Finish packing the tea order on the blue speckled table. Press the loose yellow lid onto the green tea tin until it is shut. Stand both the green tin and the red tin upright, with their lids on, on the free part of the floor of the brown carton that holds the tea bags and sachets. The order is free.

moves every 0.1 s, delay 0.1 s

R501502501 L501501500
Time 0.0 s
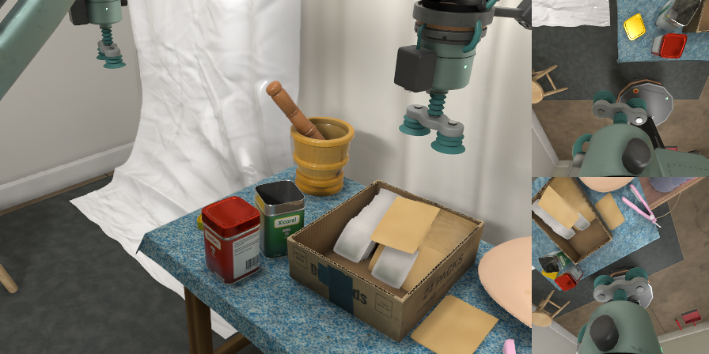C530 R543557370500600500547500412040e488487314 L442557443501600500546500411040e422468379

L506506498500502500500
L514514496500505500500
L523524492500508500500
L531532488500511500500e512507505
L536535486500513500500e509505511
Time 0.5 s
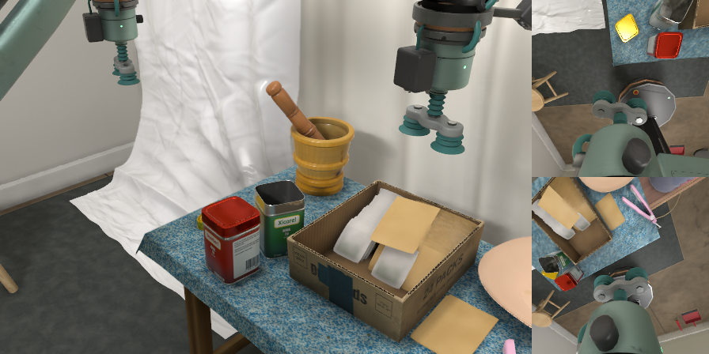C530 R543558371500600500547500412040e488487315 L451567439501600500536500407040e427471381

L537536485500514500500e507505515
L536536484500514500500e507506519
L537536484500514500500e513511516
R501501499 L537536484500514499500e518515513
L538536484500514499500e520517513
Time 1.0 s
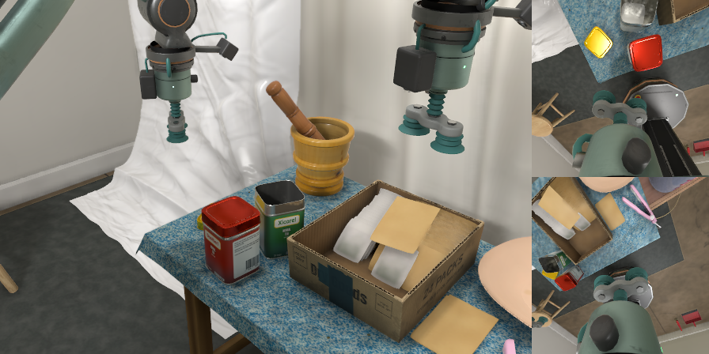C530 R543557370500600500547500412040e488487314 L471586430500600500509500400040e436478391

L536535485500513500500e519518514
R501502501 L534534486500512500500e521521508
L528528489500510499500e519519501
L520520492500508499500e512513501
L511511496e504505502
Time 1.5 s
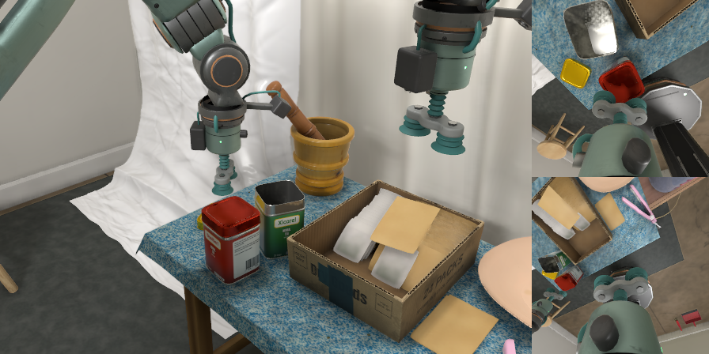C530 R543558370500600500547500412040e488486314 L488601423500600500489500401040e447489396

L504505499e499500501
Le498497499
hold
L501501501500501500500
hold
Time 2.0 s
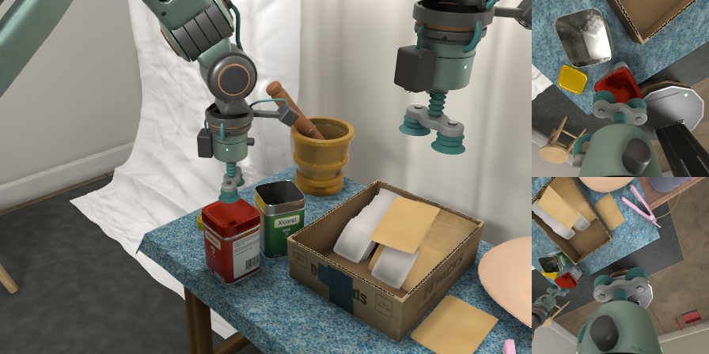C530 R543557370500600500547500412040e488486314 L488602423501600500487500401040e447490396

L500504501
L500512501
L500519502
L500522503
L500520502500500500460
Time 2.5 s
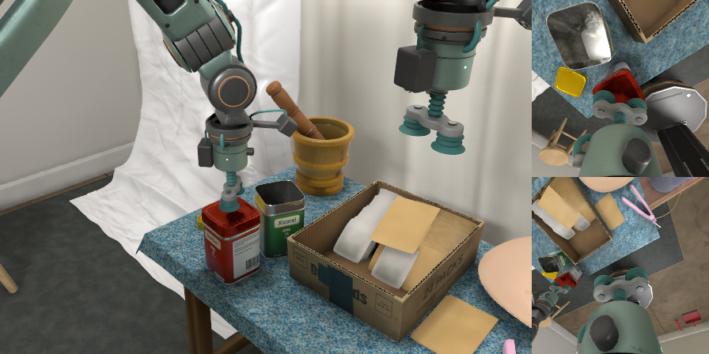C530 R543558370500600500547500412040e488486314 L488609424501600500487500401040e450494398

L500516501
L500512500
L500507500
hold
L501504501
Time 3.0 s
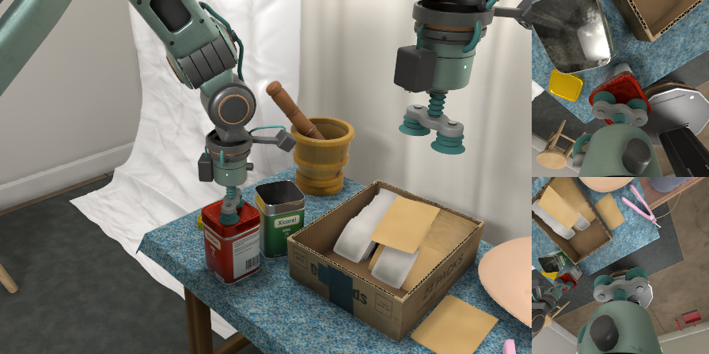C530 R543557370500600500547500412040e488486314 L488613424501600500487500401000e452497399

hold
hold
hold
L501491498500499500500
L503478493
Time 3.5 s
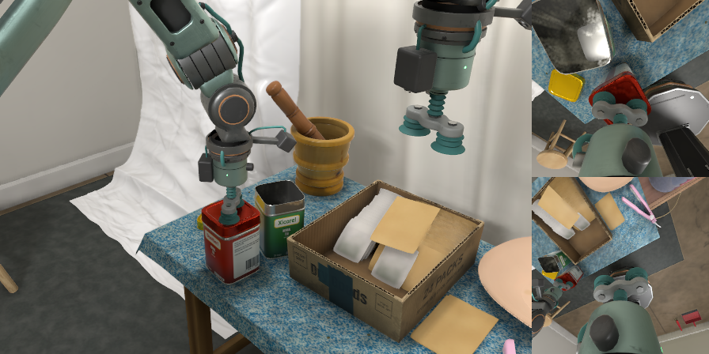C530 R543558370500600500547500412040e488487314 L488612424501600501488501401000e452496398

L505465484500498501500e480472489
L508458477499497501500e474468491
L513456476498497501500e475472488
L520459479498497501500e482480487
L534471487499497501500e496494494
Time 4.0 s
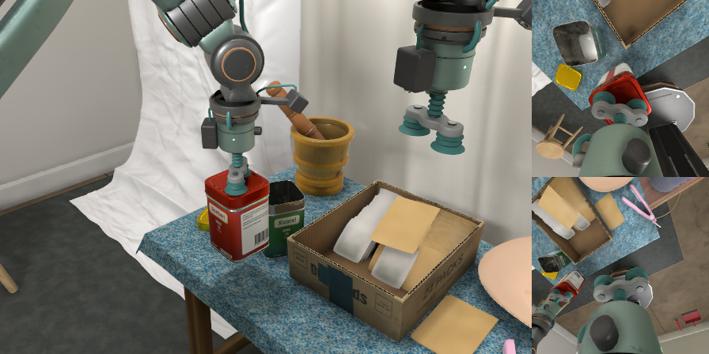C530 R543557370500600500547500412040e488487314 L494590412502600501492501400000e441483391

L546483497499496501500e510510504
L553494506498496501500e518521510
L554500509498497500500
L552502510499497499500
L548503509499497499500
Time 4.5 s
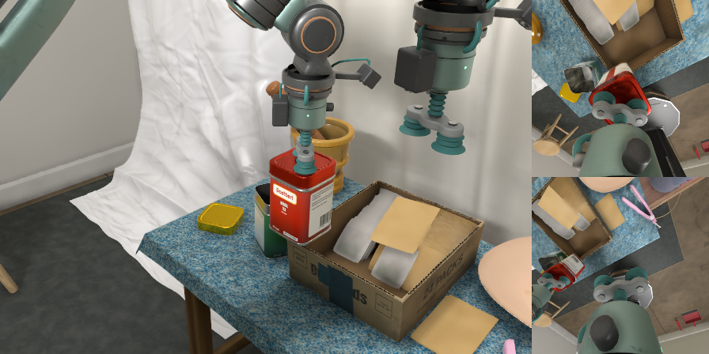C530 R543557370500600500547500412040e488487314 L521584414501600501499501400000e452496395

L534508506499498500500
L519512504
L508509502
hold
L501501501499499500500
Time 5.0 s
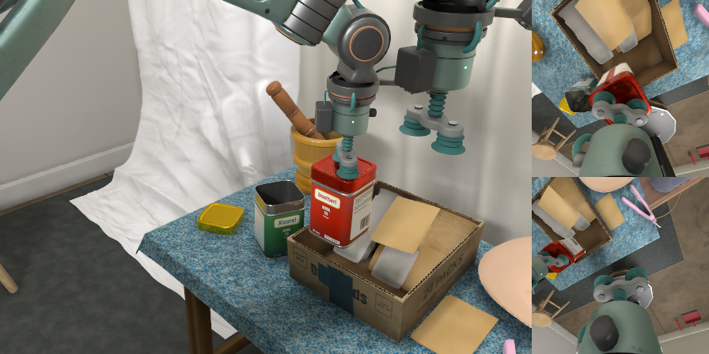C530 R543557370500600500547500412040e488487314 L530588415501600501501501400000e458506397

hold
hold
L500510501498501501500
L500520501497501502500
L501528501
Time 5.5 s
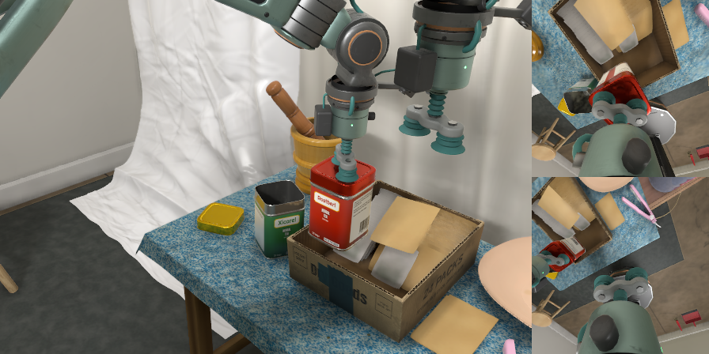C530 R543557370500600500547500412040e488487314 L530591416500600500501500400000e459508398

L501533501
L500534500
L501532500
L501526500
L501519500
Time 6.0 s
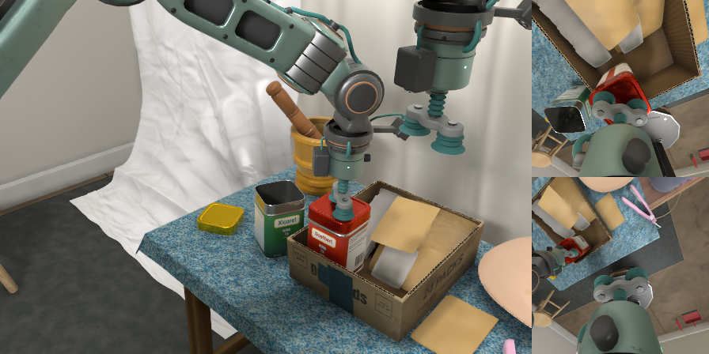C530 R543558370500600500547500412040e488487314 L530608416500600500501500400000e463518400

L501514500
L501511500499500500530
hold
L500504500499500501500
hold
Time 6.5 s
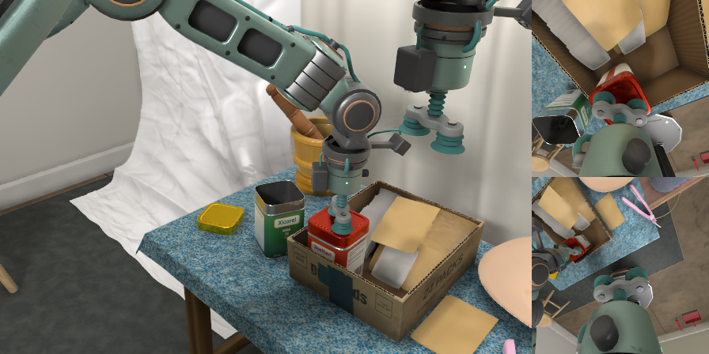C530 R543557370500600500547500412040e488487314 L530612416500600500501500400040e464520400

hold
hold
L501491501
L500479502
L492471508500499500500
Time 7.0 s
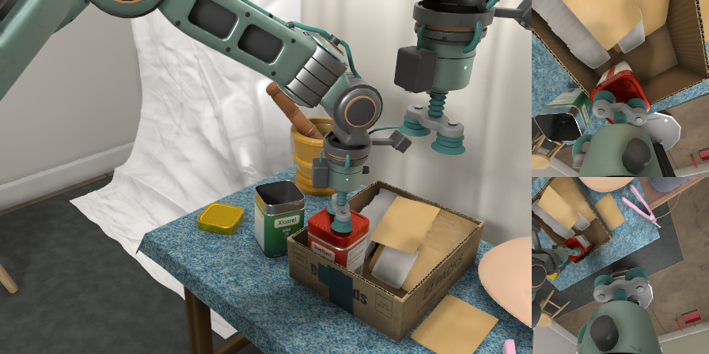C530 R543558370500600500547500412040e488487314 L530608416500600499501499400040e463517400

L483471515500497500500
L473485524500495500500
L465502530500493501500
L462511532500492501500
L461512533500492501500
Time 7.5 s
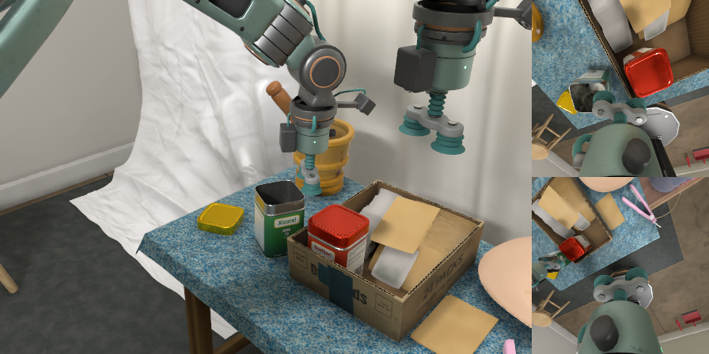C530 R543558370500600500547500412040e488487314 L514602429500600499511499401040e455504406

L461511533500492501500
L462512532500492500500
L462512532500492500500
L462512532500492501500
L463517531501492501500
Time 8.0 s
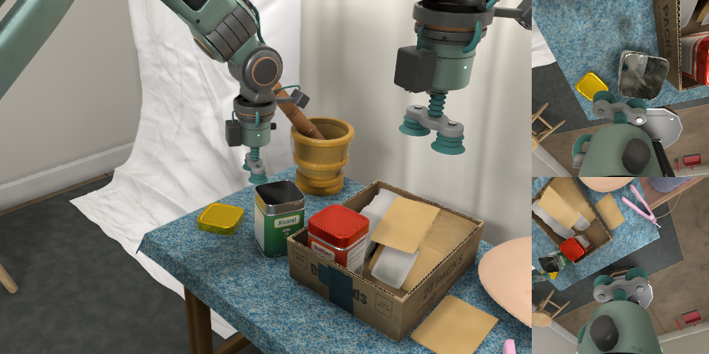C530 R543557370500600500547500412040e488487314 L493607448500600499527499404040e447500418

L467523528501492500500
L475531521501492500500
L483537515501493500500
L491532508501495500500
L497522503501497499500
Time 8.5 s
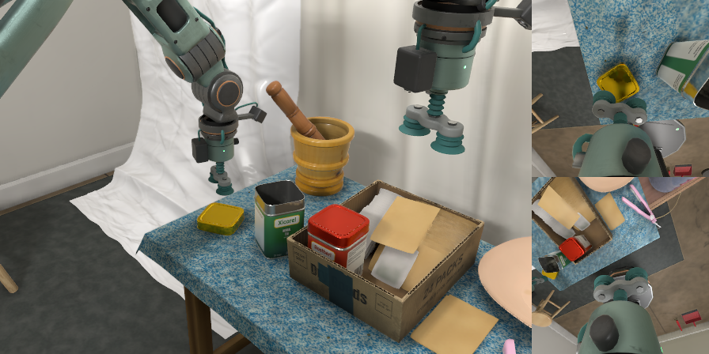C530 R543558370500600500547500412040e488487314 L480623458500600500539500408040e446508427

L500511501
L501504500500499500500
hold
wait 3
L501502500
L502503501
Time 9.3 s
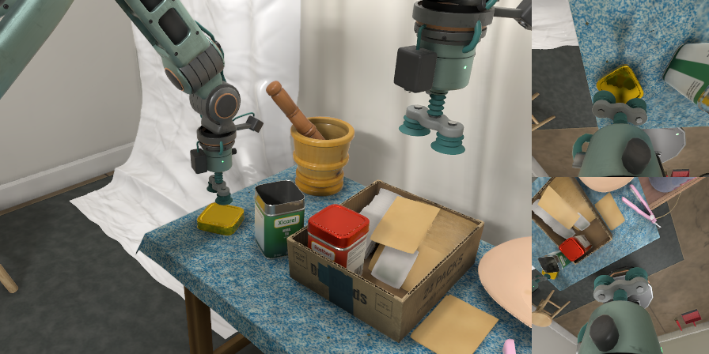C530 R543557370500600500547500412040e488487314 L480626458501600500541500409040e447510428

hold
hold
hold
L500511500
L500521500
L500525500
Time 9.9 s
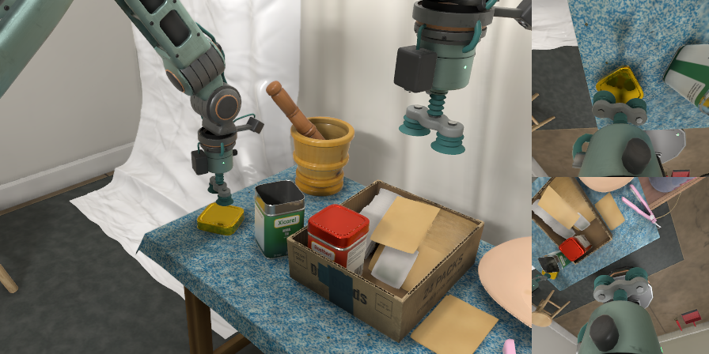C530 R543557370500600500547500412040e488487314 L480629458501600500541500409040e448514429

L500522500500500500460
L500517500
L500513500
L501508500
hold
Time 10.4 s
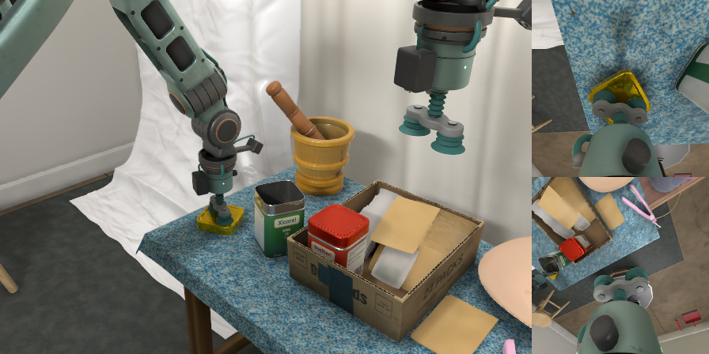C530 R543557370500600500547500412040e488486314 L480638458501600500541500409000e450520430

hold
hold
hold
hold
L501493500
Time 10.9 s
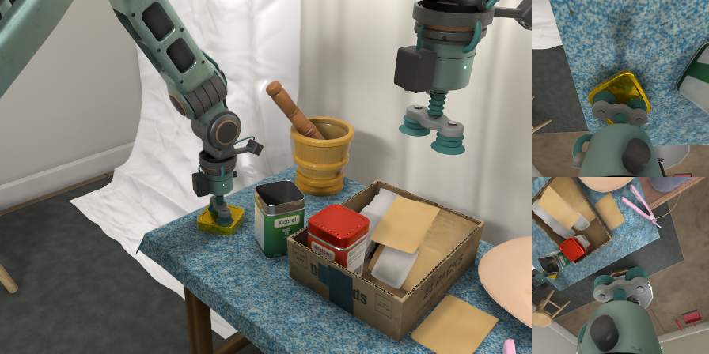C530 R543557370500600500547500412040e488487314 L480638458501600500541500409000e450520430

L501481498500499500500
L501467494500498500500
L500459491500496501500
L501456489500495501500
L503457489499495500500
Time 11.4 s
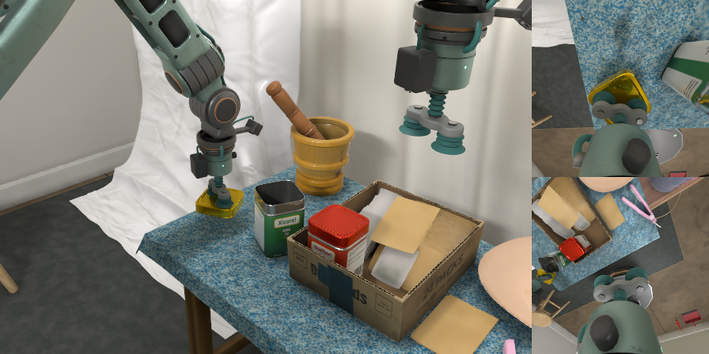C530 R543557370500600500547500412040e488487314 L480622455501600501545500411000e445504425

L508463489499495500500
L513471488500495501500
L517481489500491501500
L520489491500486500500
L521495492500484500500
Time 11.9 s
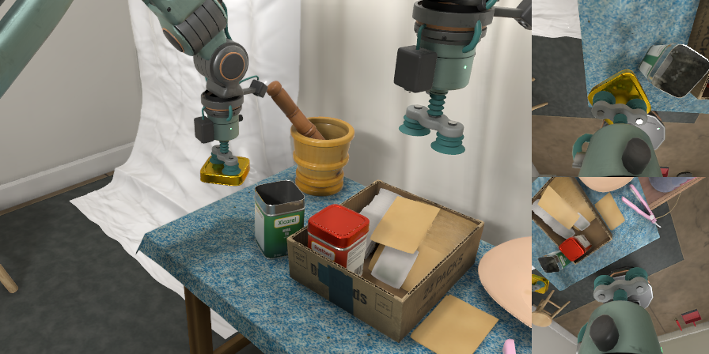C530 R543557370500600500547500412040e488487314 L485605449501600501555500416000e442495420

L522498492499483499500
L523500492498483497500
L523502493497484495500
L522502493496484494500
L522502493496484494500
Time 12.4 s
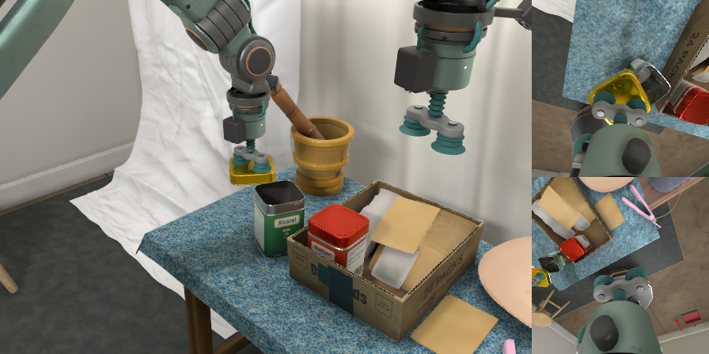C530 R543557370500600500547500412040e488487314 L498603443506600498580494440000e443498422

L520502493496486494500
L516502494496489494500
L509501497
L504501500499498499500
hold
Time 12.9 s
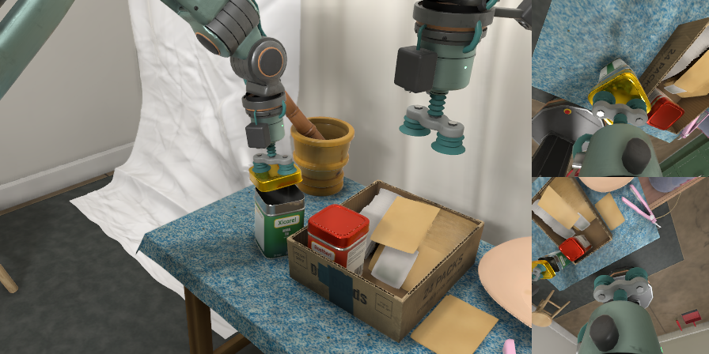C530 R543557370500600500547500412040e488487314 L506603440515599493589484457000e442500425

hold
L501508500
L502514500500500501500
L503516500
L502513500
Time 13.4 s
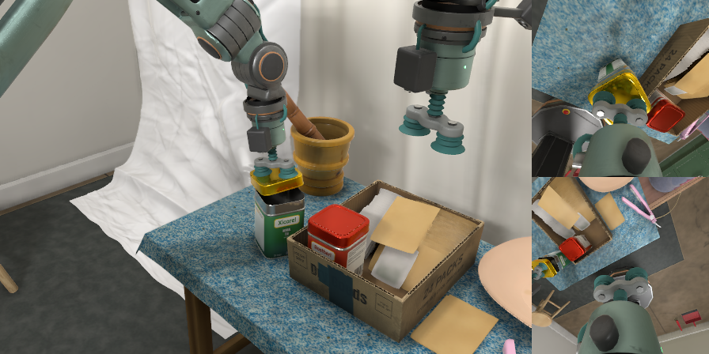C530 R543557370500600500547500412040e488487314 L506606440514599493589484458000e444503425

L504508498
L507504497501500501500
L506503498502500504500
L504504499503500508500
L502506500504500509500
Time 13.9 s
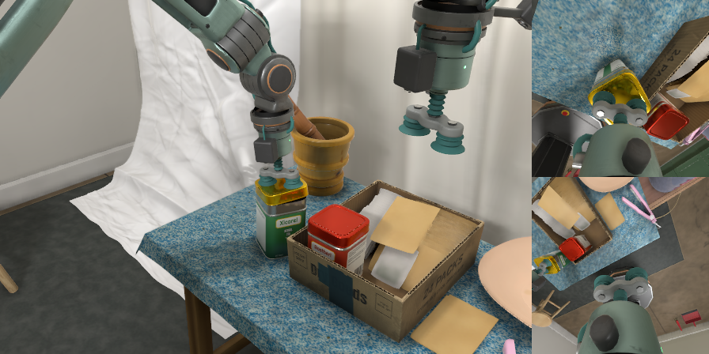C530 R543557370500600500547500412040e488487314 L508609439510599495590489458000e448506422

L501506500504500509500
L501505500503500506500
L501506501
hold
hold
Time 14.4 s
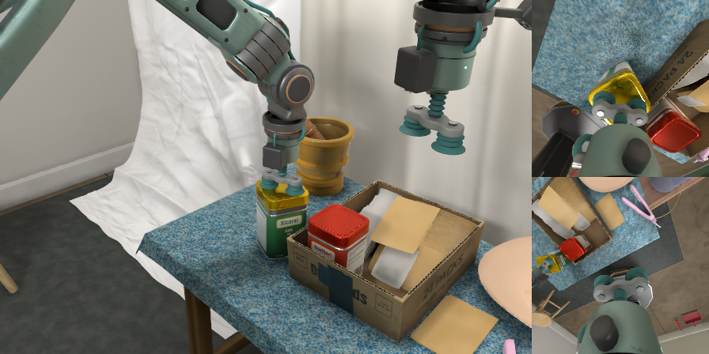C530 R543557370500600500547500412040e488487314 L509612439499600501591501458000e453509418

hold
hold
L501504500
L501506500
L501507500
L501507501
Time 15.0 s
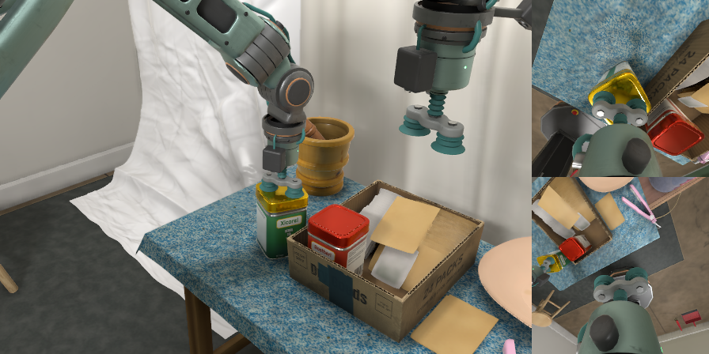C530 R543557370500600500547500412040e488487314 L509613439500600501590500457000e453510418

L500509501
L500511501
L500513501
L500514501
L500517500
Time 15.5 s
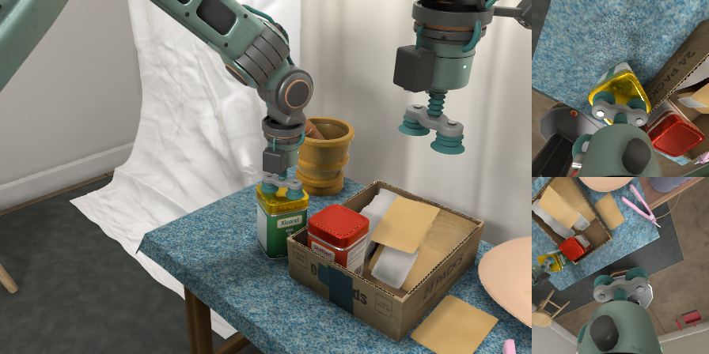C530 R543557370500600500547500412040e488487314 L509613439501600501590500457000e453511418

L500519500
L500521501
L499523501
L499525501
L503505502500500501500
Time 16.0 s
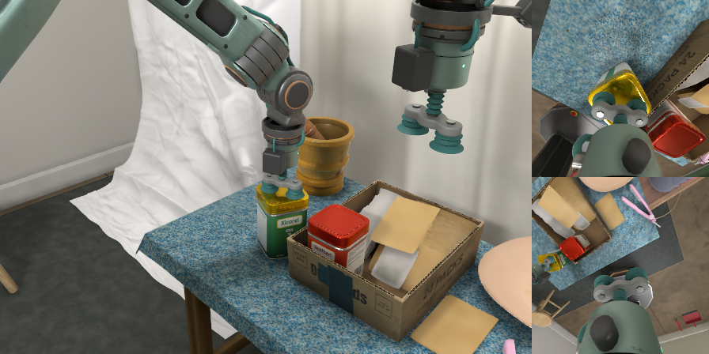C530 R542557370501600500547500412040e488487314 L509613439501600501590499457000e453512419

R504505504
L502505502500500500500
hold
hold
hold
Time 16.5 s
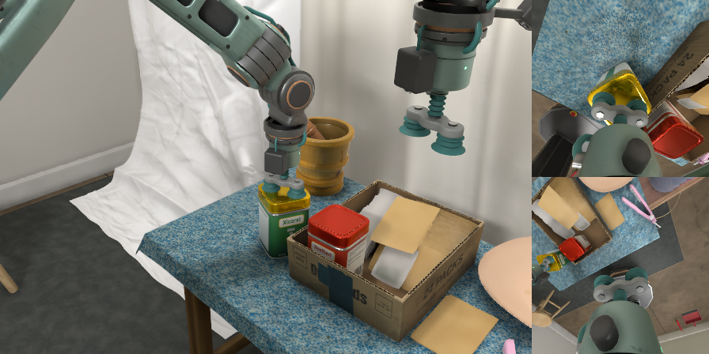C530 R543557370500600500547500412040e488487314 L510613439501600501590499457000e453511418

hold
R505502489 L500493500500499501500
R509502477 L500479500500498501500
R511501467 L501462500500496500500
R512500463 L500453500500493500500
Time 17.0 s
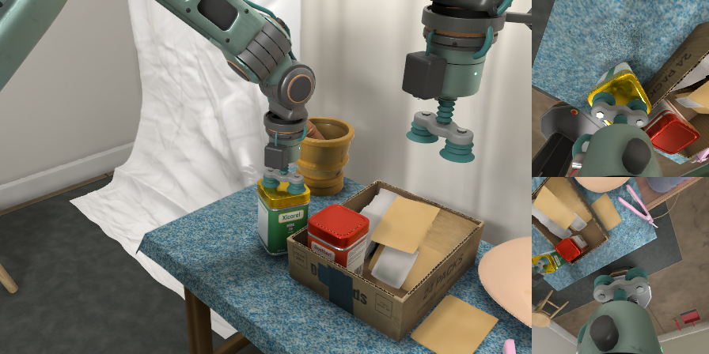C530 R545558363500600500547500412040e488484309 L509607439500600500591500459000e450505417

R510501469 L500448500500492500500
R508502478 L502449499500492500500
R504502489 L510454492500492500500
L519461483500492500500
L528476474500492500500
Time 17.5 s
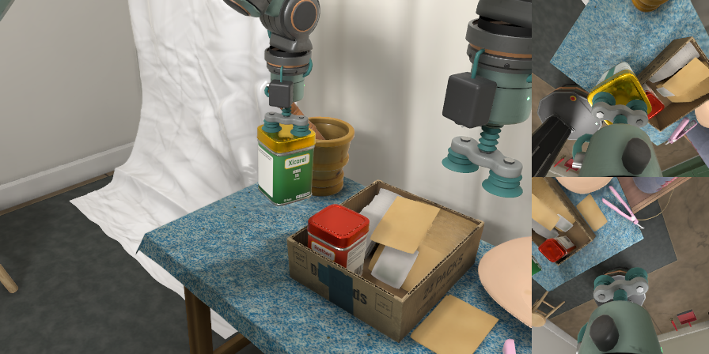C530 R549557351500600500547500412040e489481303 L512580436501600501596499474000e444493412

L535491467499492500500
L538499464500492500500
L539501464500492500500
L538501463500492500500
L537502464500492499500
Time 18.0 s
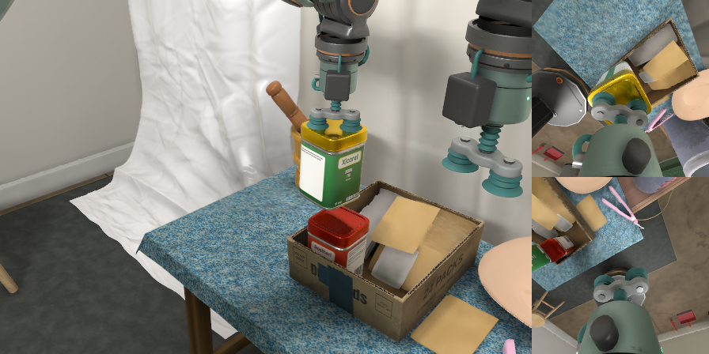C530 R549557351500600500547500412040e489481303 L530575417500600501599500489000e456504400

L536505466500492499500
L534507470500493499500
L526508477500495499500
L517507485500496499500
L509504493
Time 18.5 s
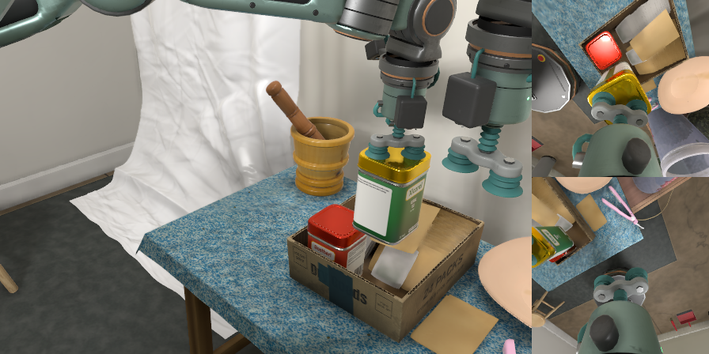C530 R549558351500600500547500412040e489481303 L546577400501600501600499501000e466521389

hold
hold
L502501501
hold
hold
R502503501
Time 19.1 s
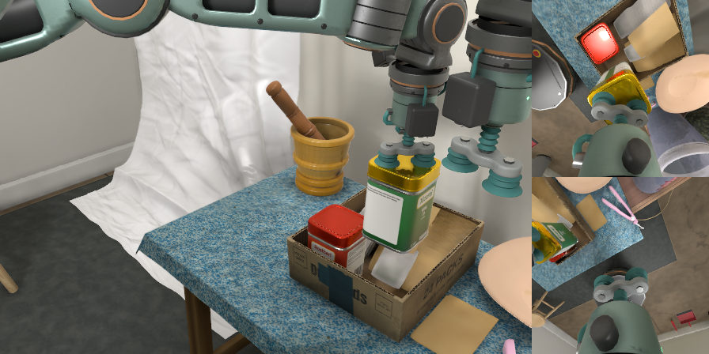C530 R549558351500600500547500412040e489481303 L547578399502600500600498502000e466522388

hold
hold
R501502501
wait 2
L501511500500501501500
L500521500500501502500
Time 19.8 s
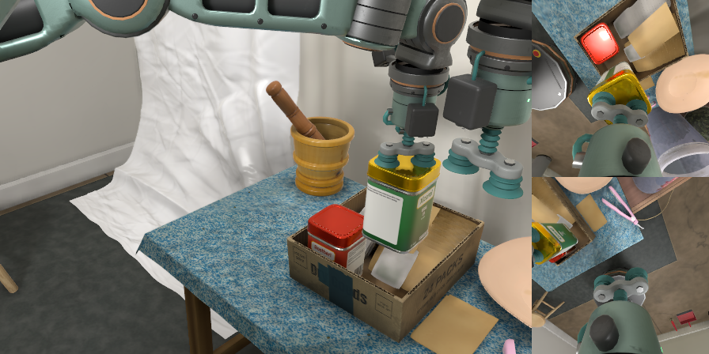C530 R549558351500600500547500412040e489481303 L547580399501600500600499502000e466523388

L501529500
L502534500
L502536500
L502536500
L502537500
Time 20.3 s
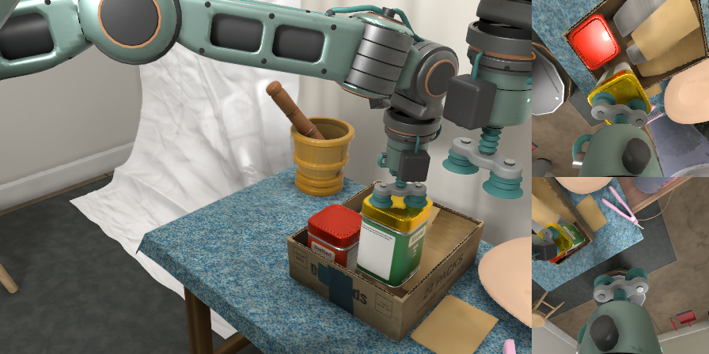C530 R549558351500600500547500412040e489481303 L547597399500600500600500501000e468532389

L502535501
L502529500
L502522500
L502516500
L502512500500500500530
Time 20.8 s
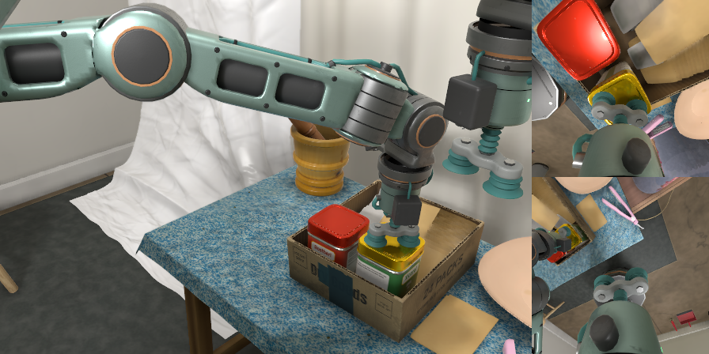C530 R549558351500600500547500412040e489481303 L547611399500600500600500501000e470541389

L502507501
L502505501
hold
hold
hold
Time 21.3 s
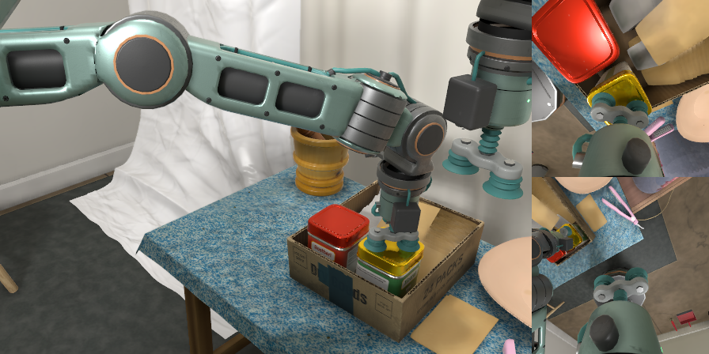C530 R549558351500600500547500412040e489481303 L547613399500600500600500501040e470542389

L502491500
L501479500
L497466501
L491458501
L483458502500500499500
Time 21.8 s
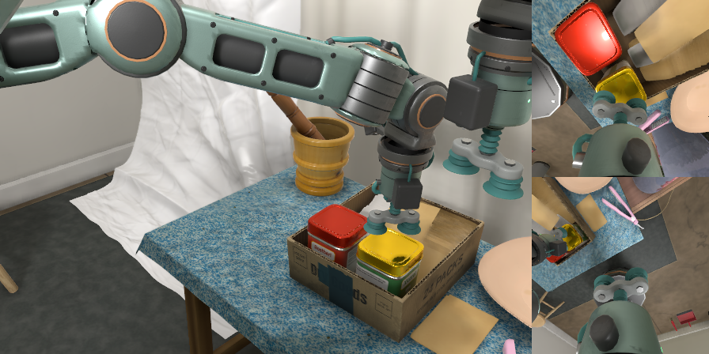C530 R549558351500600500547500412040e489481303 L546601399500600500600500501040e469534390

L477463501
L479471501
L485481501
L493492501
hold
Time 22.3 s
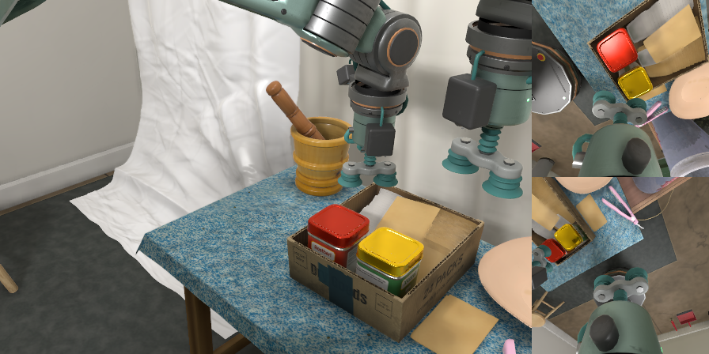C530 R549558351500600500547500412040e489481303 L535584400502600500600498501040e460508394

L501502501500500500500
hold
hold
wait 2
L502502501
L502503501
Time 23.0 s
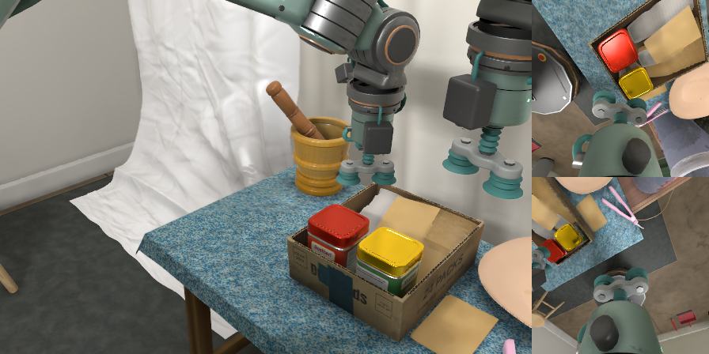C530 R549558351500600500547500412040e489481303 L535584400502600500600498501040e460508394

hold
hold
hold
hold
L501501501
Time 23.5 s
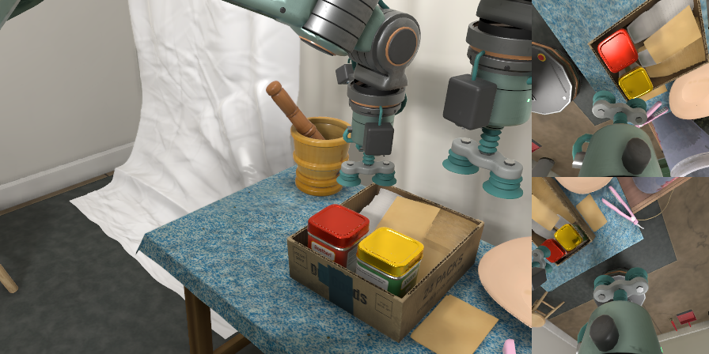C530 R549558351500600500547500412040e489481303 L535585400502600500600498501040e460508394

hold
hold
hold
hold
hold
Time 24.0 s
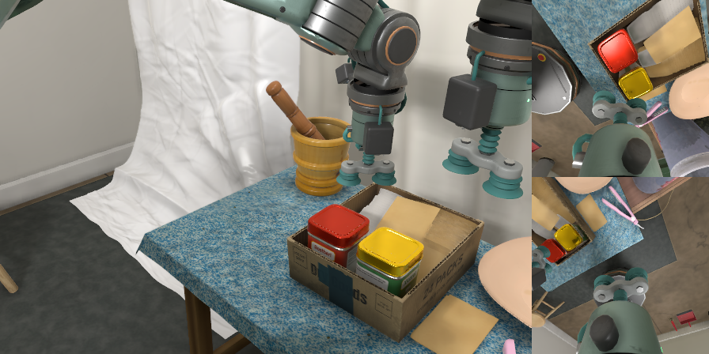C530 R549558351500600500547500412040e489481303 L535585400502600500600498501040e460508395

done
